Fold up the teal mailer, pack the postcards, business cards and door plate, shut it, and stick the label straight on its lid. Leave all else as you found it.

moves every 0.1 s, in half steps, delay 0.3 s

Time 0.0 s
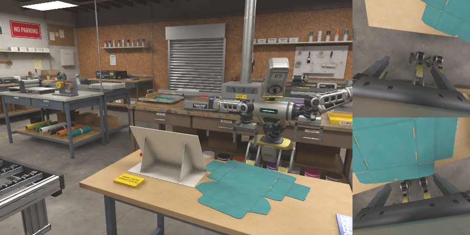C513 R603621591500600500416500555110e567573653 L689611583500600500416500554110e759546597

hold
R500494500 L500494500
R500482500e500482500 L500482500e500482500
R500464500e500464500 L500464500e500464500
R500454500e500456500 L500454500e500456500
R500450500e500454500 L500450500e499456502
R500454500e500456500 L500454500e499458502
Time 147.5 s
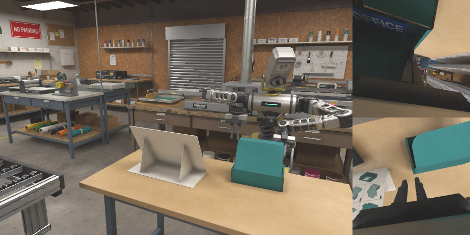C513 R582602558496599490592500460020e554554632 L640622546468551420593502464002e719574557

R578526477
R565528490
R549524498
R523512501
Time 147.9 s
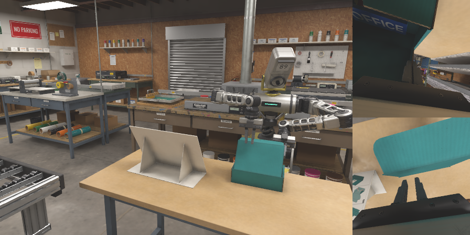C513 R599606550496599491591500459020e566555619 L640622546468551420593502464002e719574557

hold
hold
L498500499502500501518
hold
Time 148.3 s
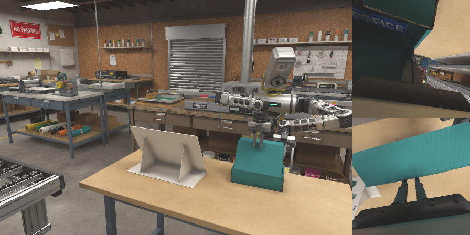C513 R607610549495599490591500459020e571557615 L640622546467551420593503464002e719574557

hold
hold
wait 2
L507500506503502497500
L519500527513504491500
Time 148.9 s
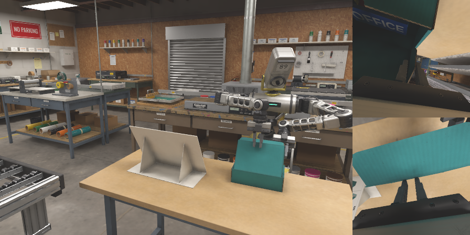C513 R607610549495599490591500459020e571557615 L640622545467552421593503464020e719574557

L530498540525506487500
L536494542532506483500
R503504503 L540490535537504480500
R507510512 L540484527539502480500e539460510
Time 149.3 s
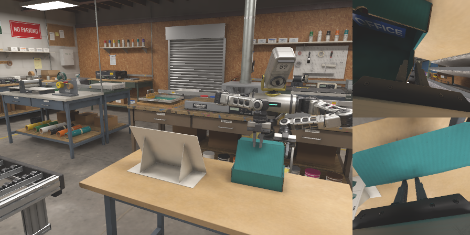C513 R607610549495599490591500459020e571557615 L643622549468559426592502462020e721573557

R509518519 L536478525539500482500
R508524521 L527476529531500486500
R506532516 L510484536521500492500
R501540504 L492496548
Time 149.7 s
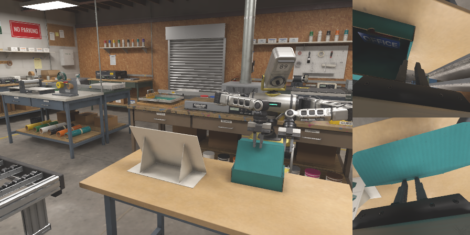C513 R608611550495599490591500459020e570557615 L651619556476581446591500460020e729566558

R497544491 L475508555500500500500
R491544481 L456514556493500502500
R487542473 L442514547486500506500e397504490
R484540468 L430510533481500509500e389498500
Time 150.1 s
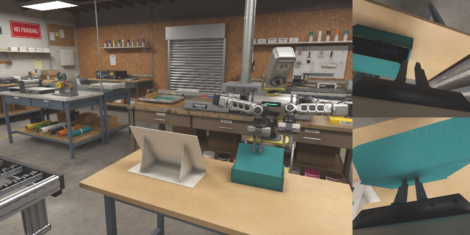C513 R609619552495599490591500459020e569560616 L652617566480588457591501459020e729563559

R486538469e519518487 L421506520478500510500
R488532471 L414502508474500511500
R490522478 L424498502476500510500
R493514488 L458500500488500507500
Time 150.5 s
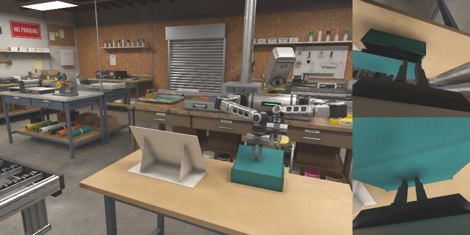C513 R606627547496599491591500459020e571565614 L638619575476581447591500459020e708563557

hold
L501500498
hold
hold
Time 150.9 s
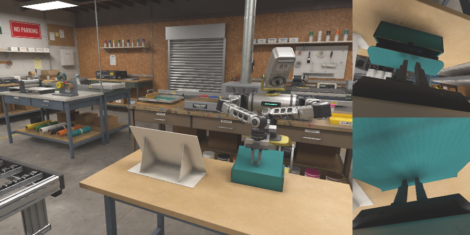C513 R605631543496599491591500459020e574567612 L626619575472572436592500460020e690564560

hold
hold
L499500498
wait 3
L498516493500500500530
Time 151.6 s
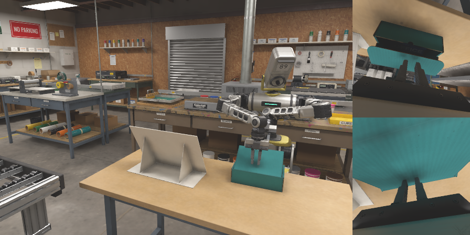C513 R605631543496599490591500459020e574567612 L626619575472572436591500460020e690564560

L494532486
R502504501 L491538481
L492536479
L493532481
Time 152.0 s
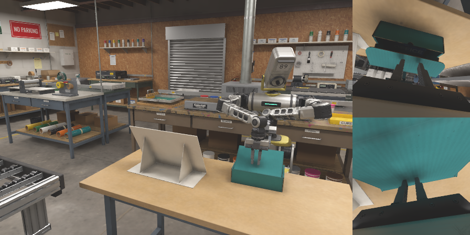C513 R605631543496599490591500459020e574567612 L625622574472572436591500460048e690565560

R501504502 L494524484
R501504502 L494520486
L494518486
R501504502 L496514486
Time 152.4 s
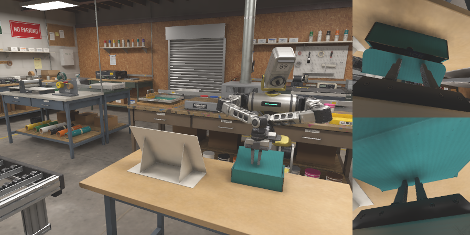C513 R605631543495599490591500459020e574567612 L623629570472572436591500459050e691569559

R501506502 L496512486
R503510503 L496514493
R503512505 L498514499
R503514505 L501510502
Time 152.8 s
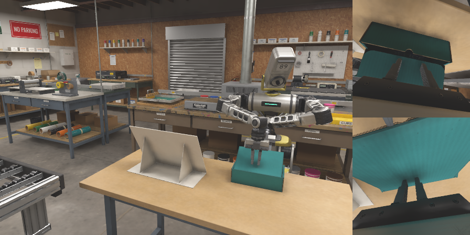C513 R605631543495599490591500459020e574568612 L622632568472572436591500459050e691571559

R503516505 L503504505
R503518505 L507482517
R503520505 L510458524
R503520503 L504450507e502468501
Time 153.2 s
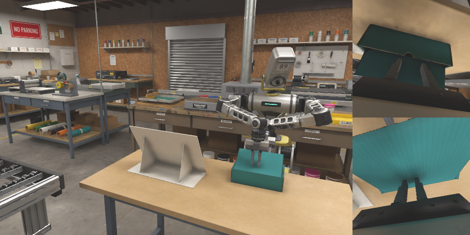C513 R605633544495599490591500459020e574568612 L623635568472572436591500460050e691573559

R501520502 L494458486e509466497
R502516501 L485488466
L481518459
R501502498 L487540473
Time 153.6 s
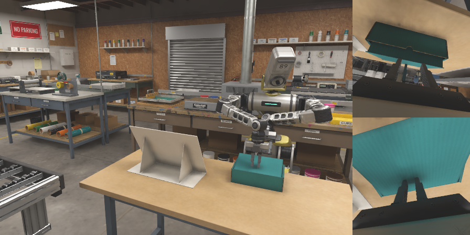C513 R605636544495599490591500459020e574569612 L624626570472572436591500460050e691569559

R498492499 L497548491
R486472498 L500546500
R473452500 L499538502
R458448508 L499528502
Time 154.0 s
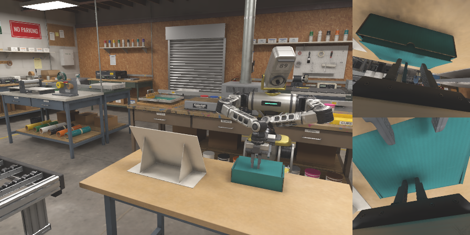C513 R605637545495599491591500459020e574570612 L621631564472572436592500460050e692569559

R454456513 L500518500
R472472510 L500510500
R491492503
hold
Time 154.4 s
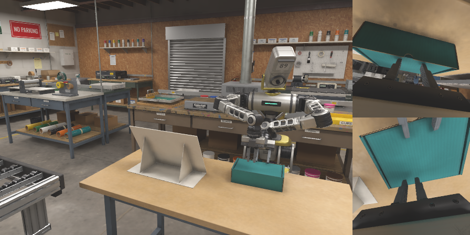C513 R598627546495599490591500459020e570565614 L621638564472572436592500460050e692575559

hold
hold
hold
hold
hold
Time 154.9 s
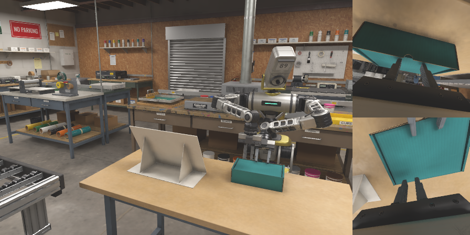C513 R596625547495599490591500459020e567564617 L621638564472571436592500460050e691575559

R501502498
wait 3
R470500531489510486510 L501480498501504498500
R439502563479520473500 L499454498499508496500
R427500576474522467500 L493444494496516493500
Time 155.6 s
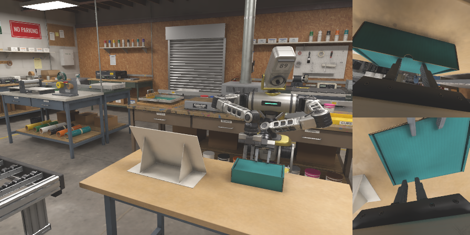C513 R596625546495599490591500459020e567564616 L621638564472571436592500460050e691575559

R433500576474522467500 L495456488491528489500
R434502574476524468500 L496466480488540486500
R432502574476524468500 L494474479485550481500e532452497
R432502574476522470500 L492478479482554478500e534454498
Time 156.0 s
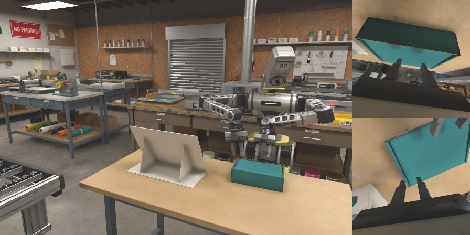C513 R584626559512596474583476449030e549566634 L620629563469571437587495451050e694570559

R432502576475522472500 L494482479481554480500e535460500
R432500576476520474500 L494484479483556480500e537460503
R433500578478518477500 L493482481483556478500
R432500580480518477500 L495482482482554478500
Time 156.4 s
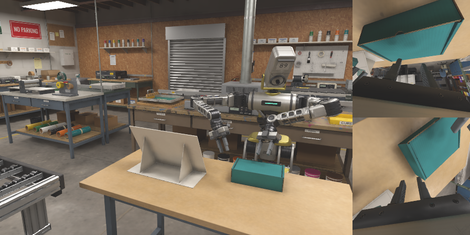C513 R569626576527584454564448443030e537571667 L619624558456569443561476424050e701560558

R432498580481516480500 L495486482482554478500
R432496580480514482500 L495488482483556478500e517456513
R434496582482514482500 L497488482483556480500e511446518
R436496583484512485500 L498486485481556480500e507454517
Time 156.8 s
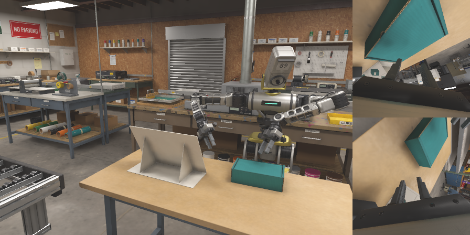C513 R554626593533569436545429446030e539572696 L617620554446570454520458412050e708551559

R436496583485510487500e533494556 L500488487482556478500e507474511
R439494580485510487500 L500490487483554478500e504482507
R442492577487510488500 L498490487483552480500e495478511
R442494577488508490500 L497492489483550480500e496490505
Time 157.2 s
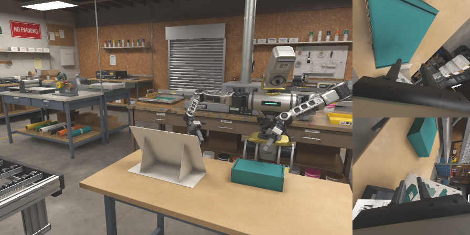C513 R539625612533556424530418452030e546568713 L617617551441575469475447419050e711541562

R442494575488506490500 L499492489483548480500e509522490
R442494575490508491500 L503494489483550480500
R441492580490508493500 L504494487483554480500
R451494565492506493500 L502492486482556478500
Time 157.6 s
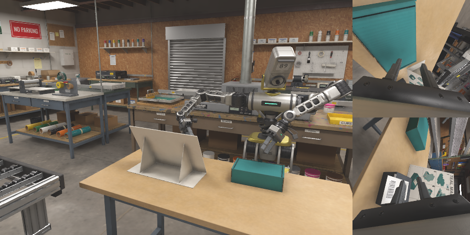C513 R525623629532545417519411459030e552568722 L616615548443580482439444443050e711537563

R476498530 L503494489482558478500
L503494489482558478500
R502500499500500500500 L504494487482556478500
L504492487481556480500
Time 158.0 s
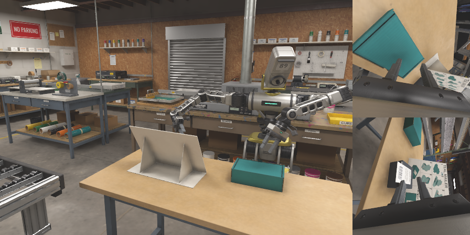C513 R514622644530537412512407465030e554569725 L617613545451587492415451480050e712544561

L504494487481556480500
L503496490486542483500
L502498494494520492500
hold
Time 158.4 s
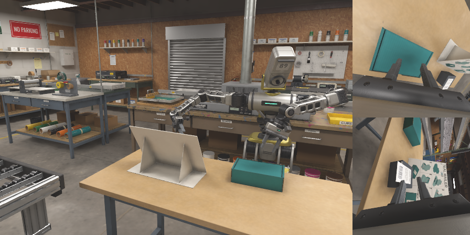C513 R514622644530537412512407465030e554569725 L618612542464593498409466525050e707548560

R500500500
hold
R501520498492500498500
R506550495478498491500
R507566492468498488500e450520429
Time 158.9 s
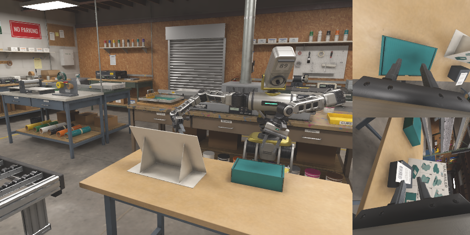C513 R514622644530537412512407465030e554569725 L618611541469595499412472539050e704548560

R506560487469500491500e441512403 Le497492503
R508548481475502493500e452516402 L500500500
R510532474483502495500
R510518466489500497500
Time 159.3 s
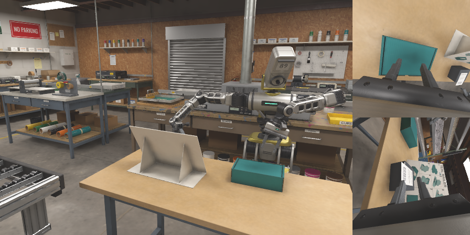C513 R515631643533522408507403479030e548572716 L618611541469595499412472539050e704548560

R511510464492500498500
R509504469
R505502485498500499500
hold
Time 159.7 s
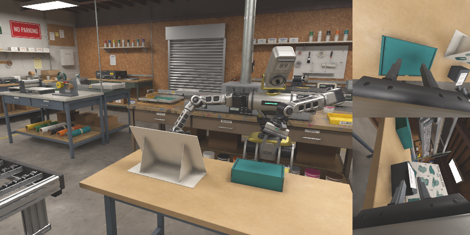C513 R518638638534507406502400493030e540576699 L618611541469595499412472539050e704547560

R500500500
hold
R500498500500500500470
hold
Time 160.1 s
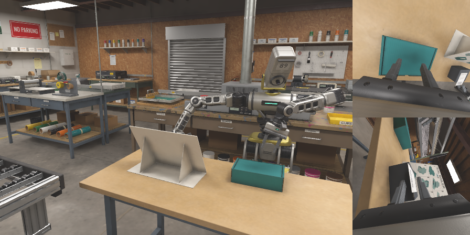C513 R519639634534505406502400495030e540577697 L618611541469595499412472539050e704547560

R500500500
hold
hold
hold
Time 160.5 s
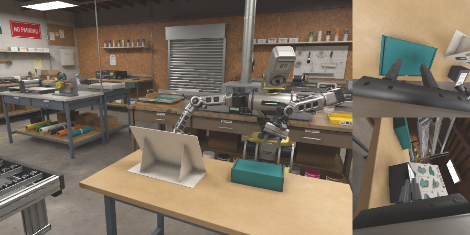C513 R519639634534505406502400495000e540577697 L618611541469595499412472539050e704547560

R500478500 L470510503498500499460
R502456501 L439520507498500499460
R505450497 L428524510500500500460
R511450493 L433520507500500500480
